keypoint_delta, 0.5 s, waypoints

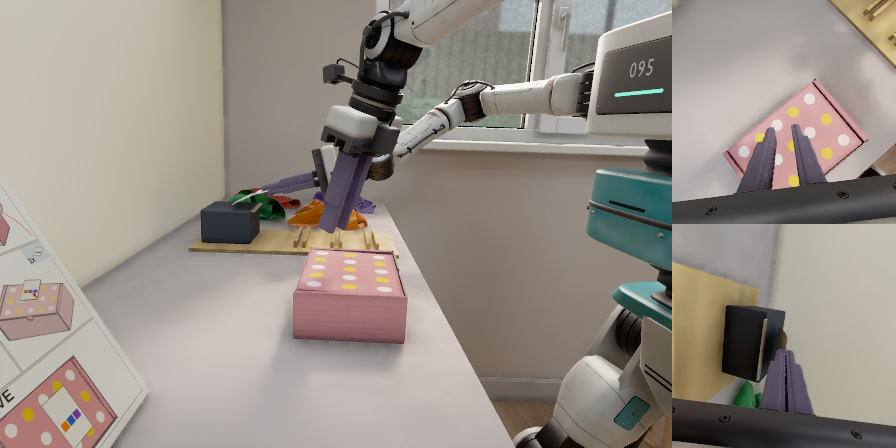R -150 152 1037, -97 26 1, -26 -97 0, 0. L 2 141 663, -26 95 17, 55 0 84, 22. Camera 277, 1 21 98, 100 -3 0

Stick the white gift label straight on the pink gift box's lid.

R612488345500496504502505504
